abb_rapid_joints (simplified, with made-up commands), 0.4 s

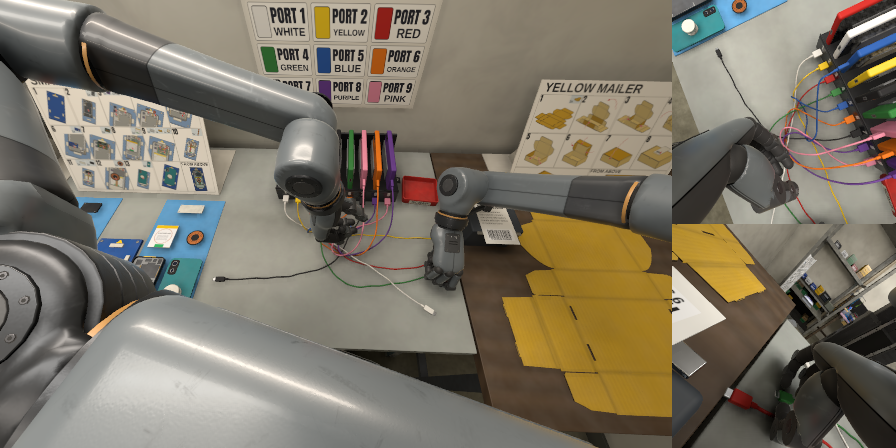R joints 81 47 -110 83 -57 83 19, 404 -134 1, -8 14 -99, -95 -30 4, 9, tips 17 29 108, 25 64 109, 6 44 75, -13 40 67. L joints 98 77 -99 135 -92 58 17, 386 70 160, 43 -64 -64, 28 -58 76, 16, tips 17 -31 124, 25 -63 125, 6 -63 124, -13 -40 67. Torso joints 637. Base. Head 18 58. Camera 116 22 577, 51 17 -84, 31 -95 0
T_ROB_R: MoveAbsJ [81.1,46.8,-110.4,83.3,-56.7,83.0,18.6], v10, fine, tool0;
T_ROB_R: g_MoveTo 8.6;
T_ROB_R: Set_thumb [17.4,28.7,107.6];
T_ROB_R: Set_index [25.5,63.6,109.0];
T_ROB_R: Set_middle [5.6,43.9,74.7];
T_ROB_R: Set_ring [-13.1,40.1,66.6];
T_ROB_L: MoveAbsJ [97.5,77.4,-98.6,135.3,-92.4,58.0,17.5], v10, fine, tool0;
T_ROB_L: g_MoveTo 15.6;
T_ROB_L: Set_thumb [16.9,-30.7,123.8];
T_ROB_L: Set_index [24.9,-62.7,124.9];
T_ROB_L: Set_middle [5.6,-62.9,124.3];
T_ROB_L: Set_ring [-13.1,-40.4,66.5];
Set_torso [636.7];
Set_base [0.0,0.0,0.0];
Set_head [18.2,57.6];

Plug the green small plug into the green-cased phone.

T_ROB_R: MoveAbsJ [81.0,46.8,-110.5,83.4,-56.8,82.8,18.6], v10, fine, tool0;
T_ROB_R: g_MoveTo 1.1;
T_ROB_R: Set_thumb [17.4,33.6,107.6];
T_ROB_R: Set_index [25.5,58.5,109.0];
T_ROB_R: Set_middle [5.6,44.3,75.1];
T_ROB_R: Set_ring [-13.3,40.2,65.8];
T_ROB_L: g_MoveTo 15.8;
T_ROB_L: Set_thumb [17.2,-30.8,123.8];
T_ROB_L: Set_index [25.0,-62.7,125.0];
T_ROB_L: Set_middle [5.6,-62.1,124.3];
T_ROB_L: Set_ring [-13.2,-40.4,66.6];
Set_head [18.3,57.6];
